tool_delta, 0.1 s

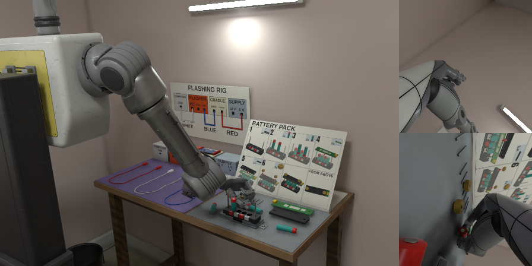R 153 646 1275, 52 56 -64, 78 0 63, 5, tips 16 35 134, 18 64 135, 6 48 76, -11 44 67. L -432 54 1622, 92 -17 36, 39 36 -84, 104, tips 9 10 133, 25 -112 135, 7 -113 135, -11 -113 131. Base. Camera 662, -2 27 96, 100 6 0

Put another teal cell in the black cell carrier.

R484497492498507499495t501517495i502485494m500500497r500500497 L500500500500500500500 B500500500
